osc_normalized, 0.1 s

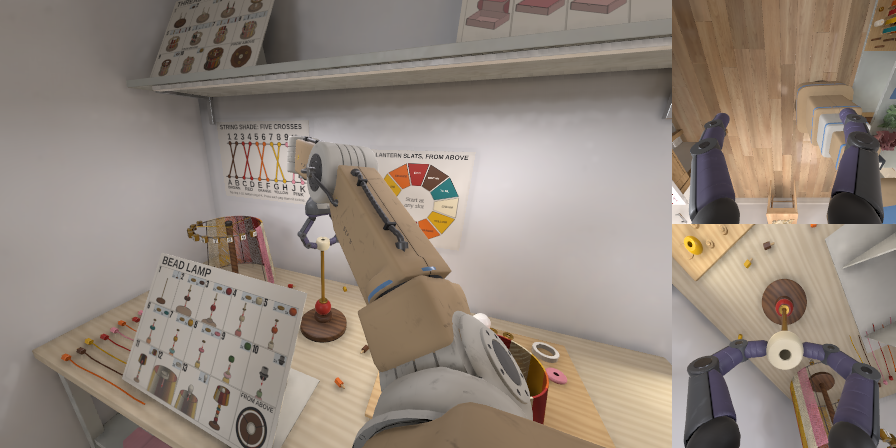R 330 -685 257, 0 0 -100, 62 78 0, 32, tips 0 -23 129, 0 25 130. L 435 362 254, 0 0 -100, 0 -100 0, 126, tips 0 75 146, 0 -74 147. Base. Head -69 19. Camera 61 -88 550, 34 -88 -33, -93 -36 0

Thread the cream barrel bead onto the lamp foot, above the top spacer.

[0.001, -0.002, -0.004, 0.000, 0.000, 0.000, 0.74, 0.000, 0.000, 0.000, 0.000, 0.000, 0.000, 0.000, 0.000, 0.000, 0.000, 0.000, 0.000, -1.00, 0.000, 0.000, 0.000, 0.000, 0.000, 0.000, 0.000, 0.000, 0.000, 0.000, 0.000]
